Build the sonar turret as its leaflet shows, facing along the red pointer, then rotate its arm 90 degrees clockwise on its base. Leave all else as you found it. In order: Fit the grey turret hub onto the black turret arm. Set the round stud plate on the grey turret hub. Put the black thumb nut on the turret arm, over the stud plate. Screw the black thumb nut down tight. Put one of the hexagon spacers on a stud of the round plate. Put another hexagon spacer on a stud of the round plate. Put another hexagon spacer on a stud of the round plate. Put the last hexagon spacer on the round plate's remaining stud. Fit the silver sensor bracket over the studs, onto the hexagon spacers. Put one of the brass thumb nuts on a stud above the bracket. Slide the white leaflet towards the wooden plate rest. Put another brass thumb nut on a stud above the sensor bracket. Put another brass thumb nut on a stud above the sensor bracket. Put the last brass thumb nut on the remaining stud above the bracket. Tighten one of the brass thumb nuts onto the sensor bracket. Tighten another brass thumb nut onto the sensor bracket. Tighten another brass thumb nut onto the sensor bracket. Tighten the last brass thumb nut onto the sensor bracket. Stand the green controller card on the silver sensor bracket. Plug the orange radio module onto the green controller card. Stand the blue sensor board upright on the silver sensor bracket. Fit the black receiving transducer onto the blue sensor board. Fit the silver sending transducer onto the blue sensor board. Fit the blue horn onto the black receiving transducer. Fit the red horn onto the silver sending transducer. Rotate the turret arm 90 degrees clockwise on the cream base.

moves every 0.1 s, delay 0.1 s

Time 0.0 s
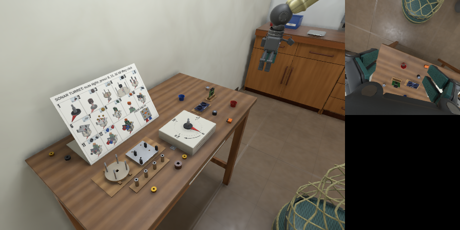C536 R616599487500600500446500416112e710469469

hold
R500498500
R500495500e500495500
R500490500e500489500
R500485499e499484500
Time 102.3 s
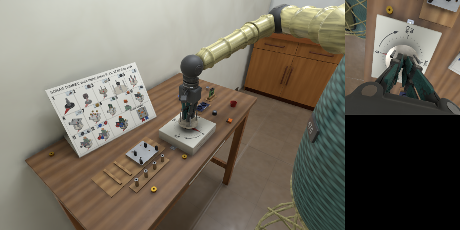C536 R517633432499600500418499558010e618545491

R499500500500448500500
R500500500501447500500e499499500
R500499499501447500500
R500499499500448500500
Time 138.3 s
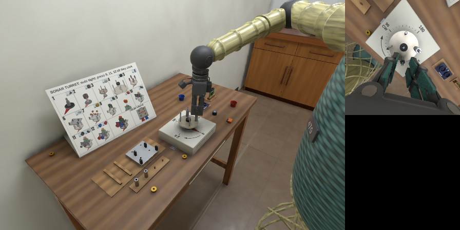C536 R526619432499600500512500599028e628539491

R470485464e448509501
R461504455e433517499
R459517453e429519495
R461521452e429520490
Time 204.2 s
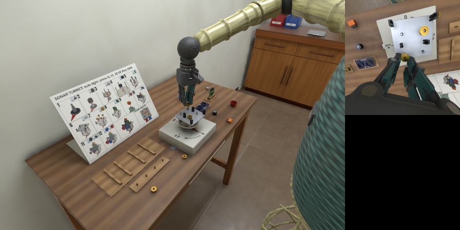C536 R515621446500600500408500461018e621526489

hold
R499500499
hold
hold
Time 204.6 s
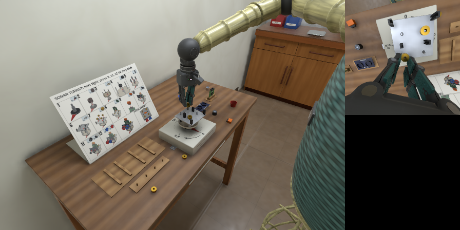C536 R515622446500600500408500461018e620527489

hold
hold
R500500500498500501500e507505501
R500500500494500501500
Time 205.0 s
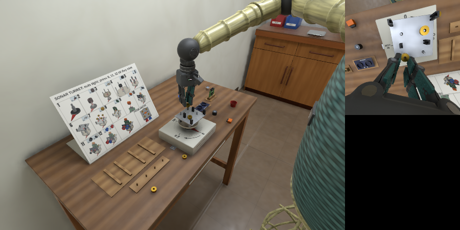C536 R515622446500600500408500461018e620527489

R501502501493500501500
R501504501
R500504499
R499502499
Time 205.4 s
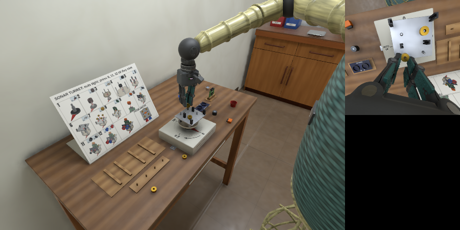C536 R515623446499600493408496461018e623529489

R500500499
R501500499
R501501499
R499501499
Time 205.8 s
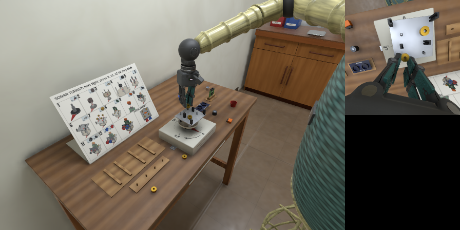C536 R515623446499600493408496461018e624529489

R499501499
R499501499
R500502499
R500504499
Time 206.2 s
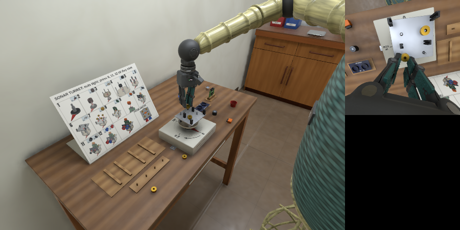C536 R515624446499600493408496461018e623529489

R500506499
R500506499
R500504499499500500500
hold
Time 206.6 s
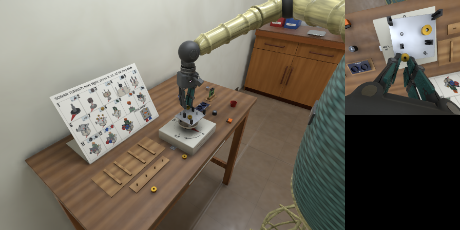C536 R515625446499600493408496461018e623530489

hold
R499500500
hold
hold
hold
R500500499500500500500
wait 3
R500500499500500500514
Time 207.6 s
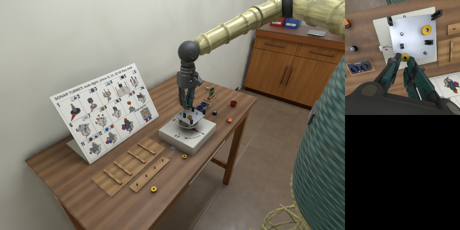C536 R515625446499600492408496460018e623530489

R500500499500500500510
hold
hold
hold
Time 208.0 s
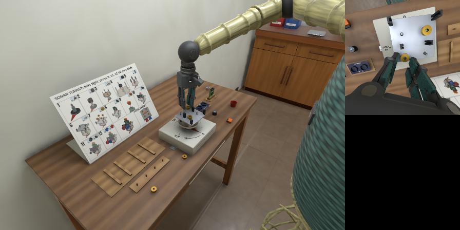C536 R515625446499600492408496460028e623530489

R499494500
R499486499
R498474493500503500500
R496462485501508500500
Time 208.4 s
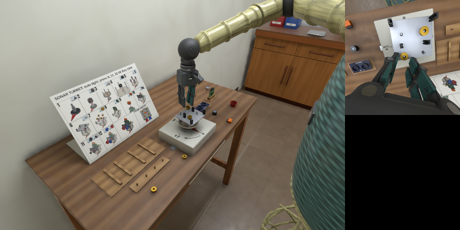C536 R515622446499600492408496461028e623529489

R492469471502517499500
R486489456502526498500e469496498
R483506446502532498500e457506496
R482513443502534498500
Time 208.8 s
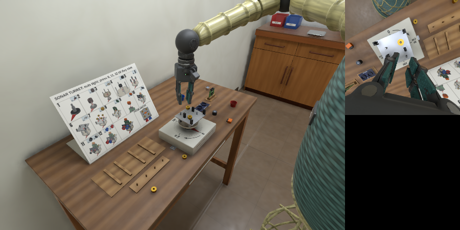C536 R510612431498600495401498490028e617524488

R482515443502535498500
R483515442502535499500e442510486
R483515441502535499500e442514483
R483515441501536499500
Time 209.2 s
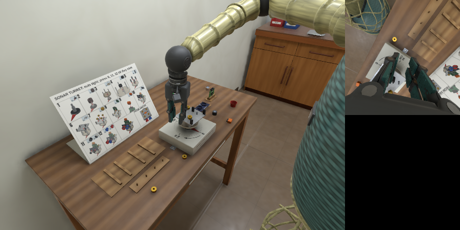C536 R503619407500600500409500541028e593527484

R482515441500536500500e446518478
R482516440500536501500e448524475
R483516439499537501500e449526471
R483517440499536501500e451526468
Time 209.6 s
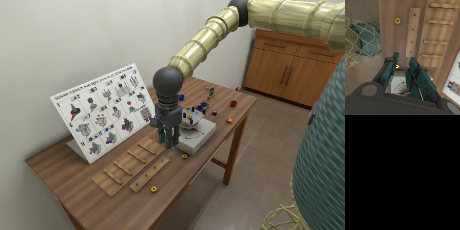C536 R494626378500600500449500586028e562538471

R484522445500533500500e456529468
R488530458500526501500
R492535473500517501500
R496530488499508501500
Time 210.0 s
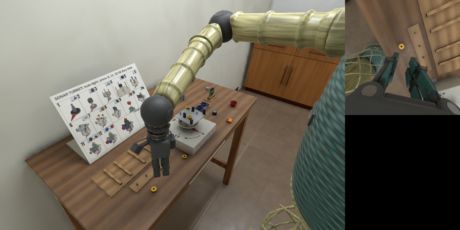C536 R488639359500600501485499599028e547550459

R498520497499503501500
R500509501
hold
R500500500
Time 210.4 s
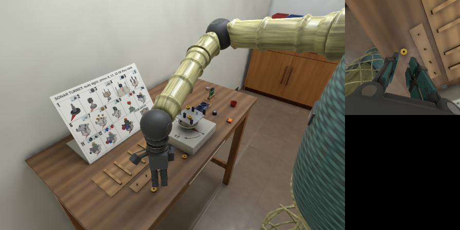C536 R488644358500600500488500599028e546553458

hold
R500502500500500500508
R499510500
R499518499e500514496
R499523498
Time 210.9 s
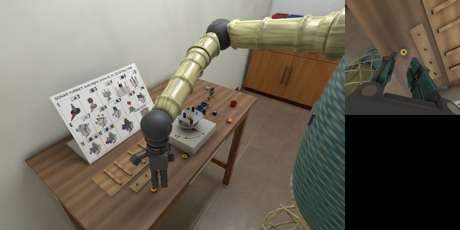C536 R487647358500600500488500599036e546556457

R500523499
R500518500
R500512500
R500506500
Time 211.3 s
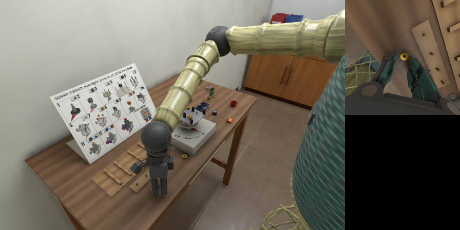C536 R487655358500600500488500599036e546560456

R500502500
hold
hold
R500500500500500500464
hold
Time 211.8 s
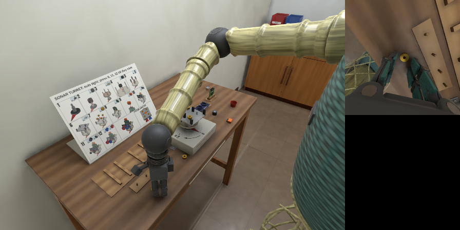C536 R487657358500600500488500599036e546561456

hold
hold
hold
hold
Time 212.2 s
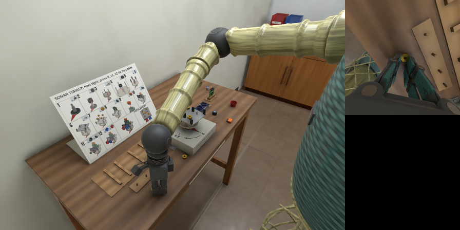C536 R487657358500600500488500599018e546561456

R500497499
R500488500
R500477502500499500500
R502465508500495499500e505479510
R504458517500489499500
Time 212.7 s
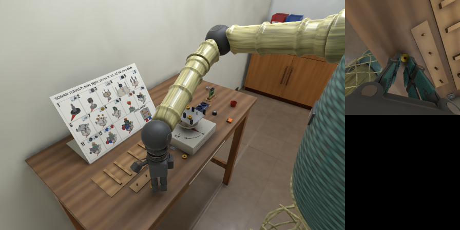C536 R487652358499600500487500599018e547558457

R507461533500480500500
R510466547500473500500
R513471554500468499500e542469532
R514474556500466499500
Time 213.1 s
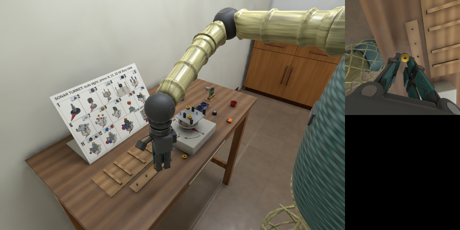C536 R490635371499600500461500592018e556543466

R514476557500466499500
R513476557501466500500
R513476556501466500500
R513476556501466499500e549481519
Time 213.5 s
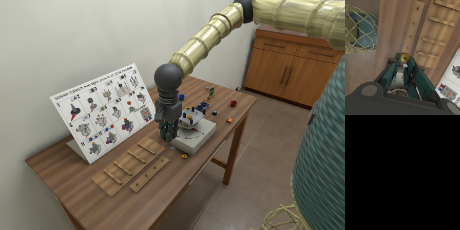C536 R496624396499600500421500561018e576531478

R514476556500466499500e550485516
R514476556500466499500e548485513
R514477556501466500500e546486510
R513485550501469500500e539491507
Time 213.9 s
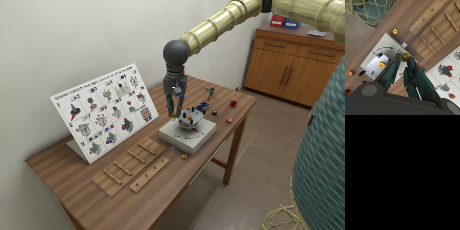C536 R502614420500600499401500514018e598523485

R509503536501477499500e526501505
R505518521501486499500
R501522508
R499517501
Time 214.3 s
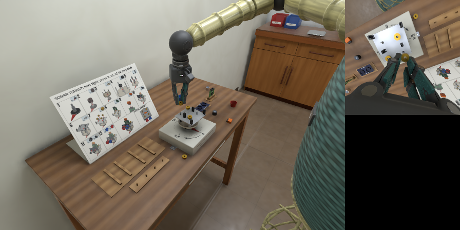C536 R507614436500600500402500479018e610523488

R500512499
R500508499
R500506500
R500504500
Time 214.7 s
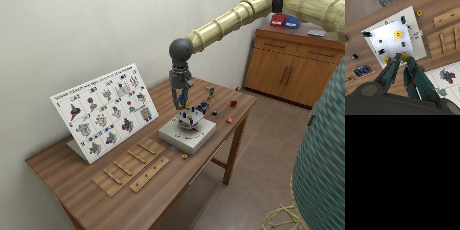C536 R507620437500600500402500478018e609525487

R500503500
R500502499
hold
hold
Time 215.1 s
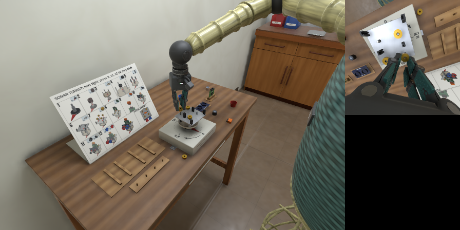C536 R507622437500600500402500478018e609525487

hold
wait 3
R500500499499500500500
R500502498
R500504499499500500500
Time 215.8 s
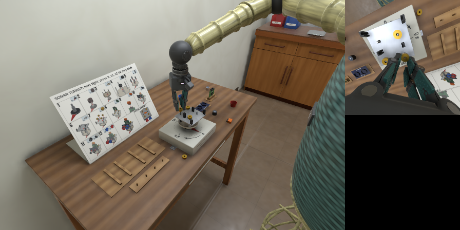C536 R507622437500600499402500478018e609526488

R500504499
R500503500
hold
R500501499
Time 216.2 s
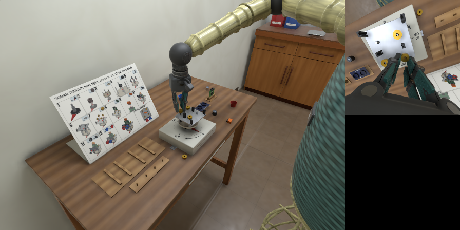C536 R507623437500600499402500478018e609526488

hold
hold
R499500499
R500501499
R500502499
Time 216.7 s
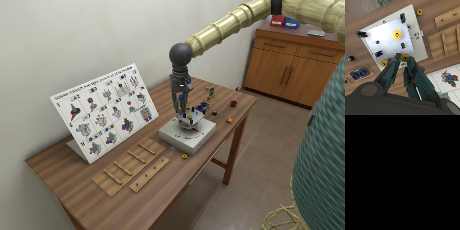C536 R507624437500600499402500478018e609527487

R500504499
R500505499
R500506499
R500504500
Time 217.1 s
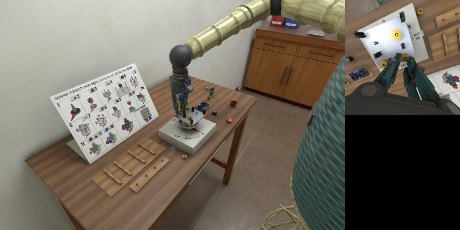C536 R507626437500600499402500478018e608527487

hold
hold
R499500500
hold
hold
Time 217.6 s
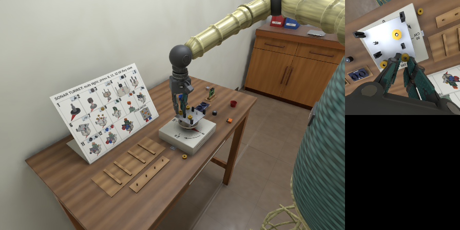C536 R507626437500600499402500478018e608527487

hold
R500500499
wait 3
R500500499500500500515
R500500500500500500510
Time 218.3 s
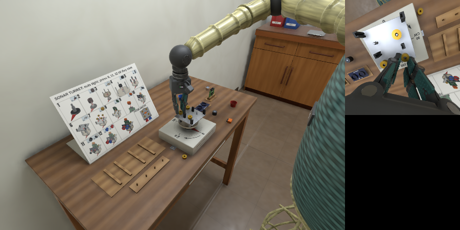C536 R507626437500600499402500478018e608527487

hold
hold
R500499499
R500494499
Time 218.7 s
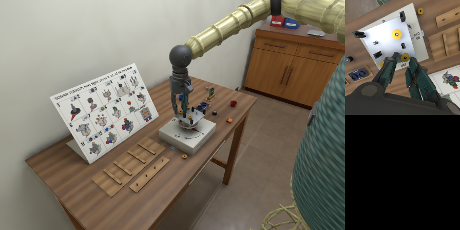C536 R507626437500600499402500478028e608527487

R500485499
R500472496500508500500
R501461491500519500500
R502468486500531500500e501489499
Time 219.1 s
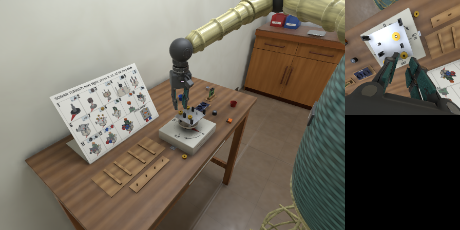C536 R507617435500600499401500487028e609524487

R502485481500541500500e497497499
R501498480500545499500e492501499
R501503480500545499500e488502498
R500504480501545500500e489503499
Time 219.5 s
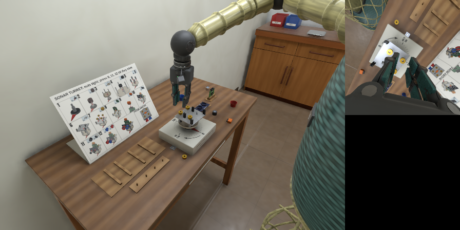C536 R508611428500600499411500545028e609521487

R501506479500545500500e488504498
R502507479500546500500e490506499
R502506480500547500500e489506498
R502506479500547500500e487507497
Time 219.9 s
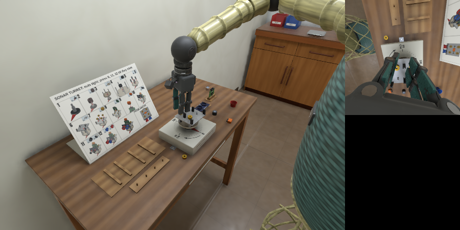C536 R509614418500600500468500595028e602523486

R501505479499546500500e489506498
R501505479499545500500e488509497
R502505479500545500500e487507497
R502506479500545500500e487508497
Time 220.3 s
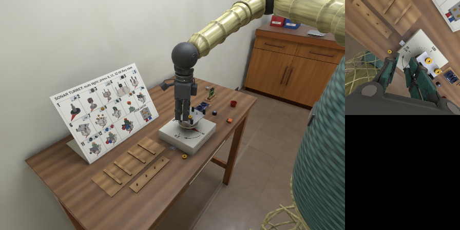C536 R509616410500600500527500596028e598526485

R501505479500546500500e486510496
R501506479500546500500e487513497
R501505480500546500500
R502506479499547500500
